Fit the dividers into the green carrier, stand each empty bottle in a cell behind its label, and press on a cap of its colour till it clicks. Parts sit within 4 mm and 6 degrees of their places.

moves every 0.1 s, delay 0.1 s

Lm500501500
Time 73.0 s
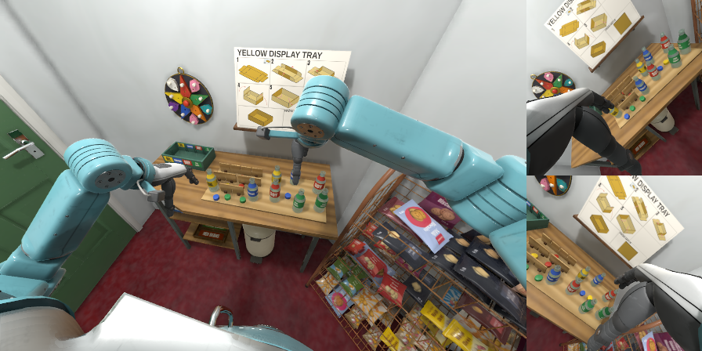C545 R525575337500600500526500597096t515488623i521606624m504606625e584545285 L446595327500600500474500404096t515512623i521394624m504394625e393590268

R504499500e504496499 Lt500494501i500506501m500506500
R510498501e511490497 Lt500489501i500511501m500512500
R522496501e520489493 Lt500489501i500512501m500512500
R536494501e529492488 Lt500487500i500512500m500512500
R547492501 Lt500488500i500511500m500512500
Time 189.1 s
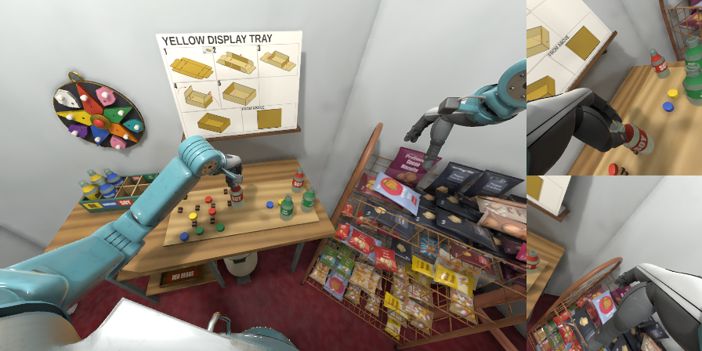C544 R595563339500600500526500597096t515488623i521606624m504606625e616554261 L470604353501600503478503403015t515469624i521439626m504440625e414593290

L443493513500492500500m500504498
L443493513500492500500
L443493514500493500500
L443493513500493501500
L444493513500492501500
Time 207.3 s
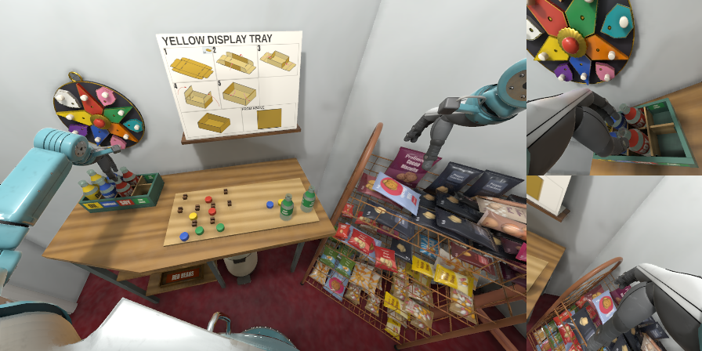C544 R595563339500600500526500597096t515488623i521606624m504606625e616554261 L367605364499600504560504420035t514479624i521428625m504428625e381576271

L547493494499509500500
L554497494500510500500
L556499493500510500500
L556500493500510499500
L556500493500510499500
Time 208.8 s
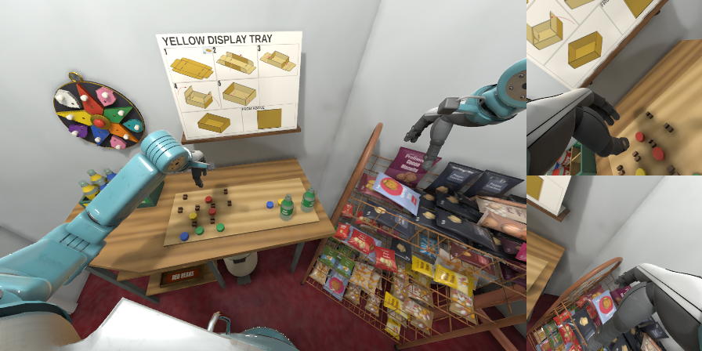C544 R597562339500600500526500597096t515488623i521606624m504606625e617554261 L453601353500600504511504401035t514479624i521428625m504428625e403587287

L556500493500510499500
L556500494499510499500e535504518
L556500493499510500500
L555499493500510500500
L556499493500510500500
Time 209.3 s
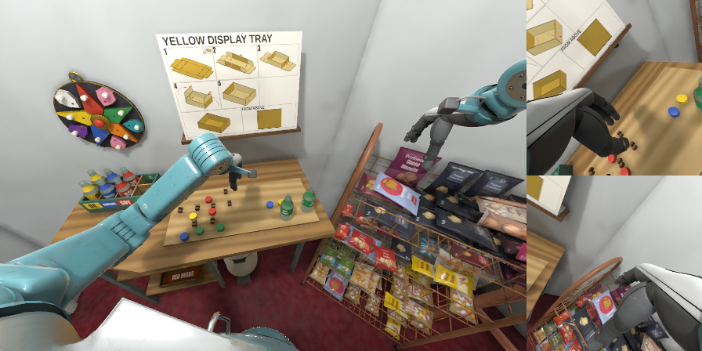C544 R597562339500600500526500597096t515488623i521606624m504606625e617554261 L483601350500600503493503400035t514479624i521428625m504428625e421591296

L556499493500511500500
L556500493500511500500
L555500493500510499500
L553501493500509499500e534494507
L544508494500508499500e522491508
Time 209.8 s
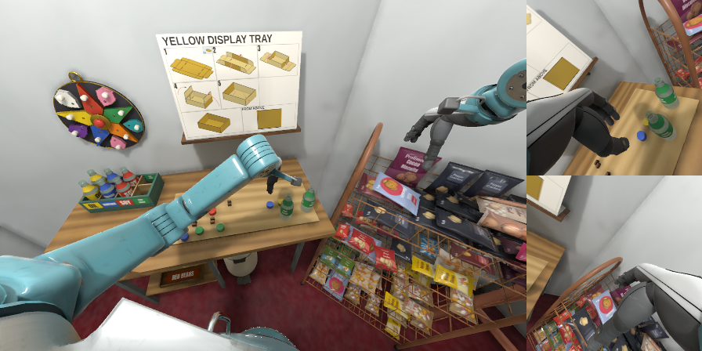C544 R597562339500600500526500597096t515488623i521606624m504606625e617554261 L514601346500600503473503404035t514479624i521428625m504428625e446589303

L532515496501506500500e509490508
L517517498e499493506
L506513500500501499500e495497503
L500508500e495500501
hold
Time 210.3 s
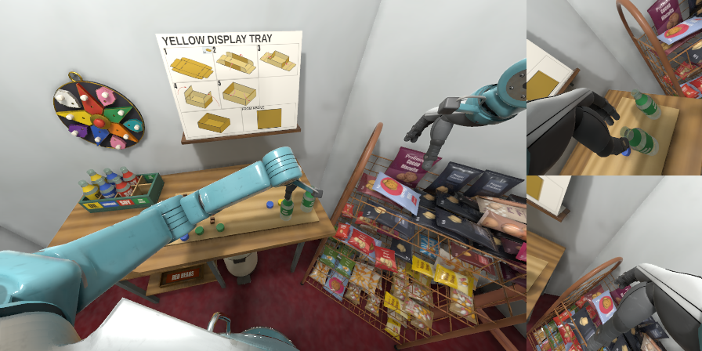C544 R595563339500600500526500597096t515488623i521606624m504606625e616554261 L522608344501600503468503405035t514479624i521428625m504428625e447586305

hold
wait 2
L500504501
L500509501
L499514501
L499515500t501497500i500501500m500502500
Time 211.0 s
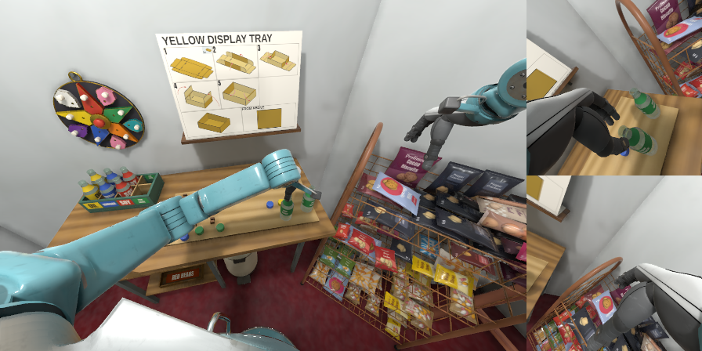C544 R595562339500600500526500597096t515488623i521606624m504606625e616554261 L522609345501600503468503405035t514479624i521428625m504428625e446587304

L500513500t501495500i500503500m500504500
L500509500
Lt500496500i500504500m500504500
L500501500t500497500i500503500m500504500
Lt500497500i500503500m500504500
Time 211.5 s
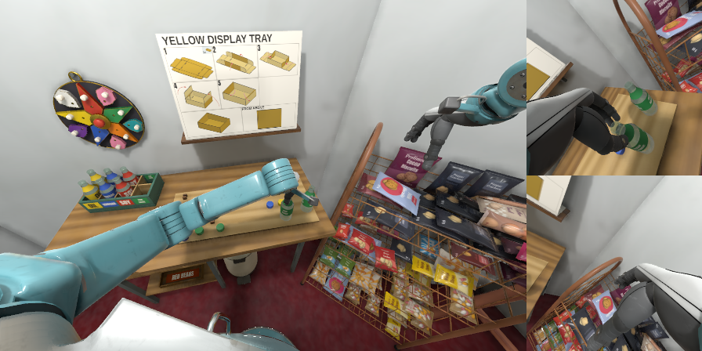C544 R595562339500600500526500597096t515488623i521606624m504606625e616554261 L521615345501600503468503405027t515474624i521431625m504432625e445589303

Lt500497500i500503500m500504500
Lt500497500i500503500m500504500
Lt500497500i500503500m500504500
Lt500497500i500503500m500504500
Lt500501500i500504500m500505500
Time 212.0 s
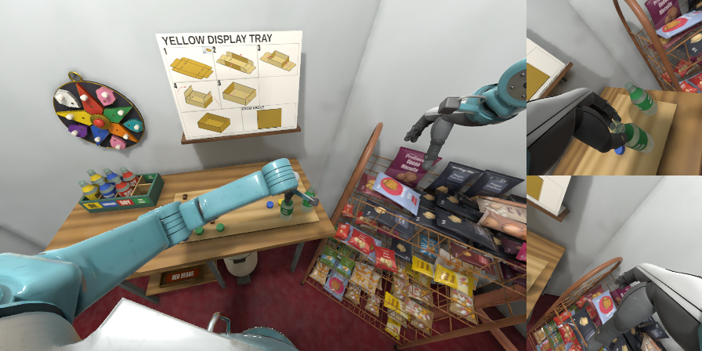C544 R595562339500600500526500597096t515488623i521606624m504606625e616554261 L521615345501600503468503405017t515470624i521436625m504439625e445589303

Lt500498500i500501500m501500500
Lt500492498i500503499m501501499
Lt501485496i500505498m501502498
Lt501485496i499507498m500504498
Li499508498m500506498
L500497500
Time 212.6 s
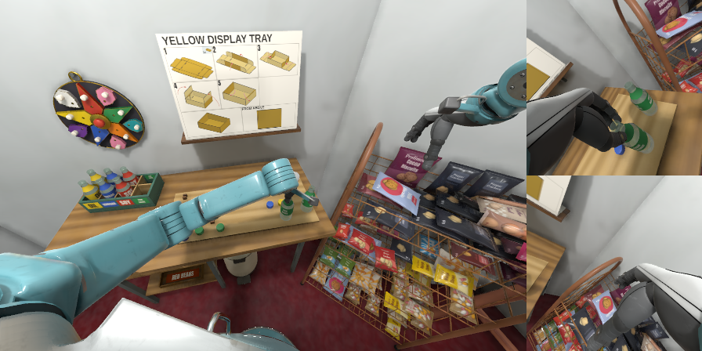C544 R595562339500600500526500597096t515488623i521606624m504606625e616554261 L522615345501600503468503405015t515468624i521437625m504439625e445589303

L500493500i500509497
L496484501
L487475503500499500500
L474471506500498500500
L461474510500497500500
